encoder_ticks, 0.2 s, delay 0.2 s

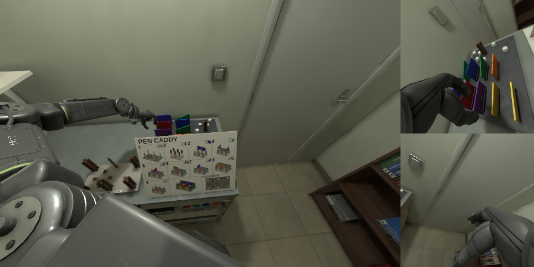R joints -22 134 45 94 111 -68 36, 525 -264 563, 0 0 -100, 100 0 0, 81, tips 13 -10 103, 18 89 104, 3 90 105, -11 90 102, -24 88 86. L joints 96 80 -123 84 116 -29 -34, 497 483 152, -1 0 -100, -94 34 1, 35, tips 12 -15 104, 20 -63 105, 6 -63 105, -8 -34 56, -18 -33 50. Torso joints 931. Base. Head 23 49. Camera 125 32 678, 61 26 -75, 39 -92 0
1794,3576,2563,3114,3311,1269,2453,81,13,-10,103,18,89,104,3,90,105,-11,90,102,-24,88,86,3138,2957,644,2999,3371,1716,1666,35,12,-15,104,20,-63,105,6,-63,105,-8,-34,56,-18,-33,50,931,0,0,2048,2309,2602

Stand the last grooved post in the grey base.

1795,3576,2563,3113,3312,1268,2452,81,13,-10,103,18,89,104,3,90,105,-11,90,102,-24,88,86,3112,2768,661,3033,2842,1731,2462,35,12,-15,104,20,-63,105,5,-64,105,-9,-34,56,-18,-33,50,930,0,0,2048,2309,2602
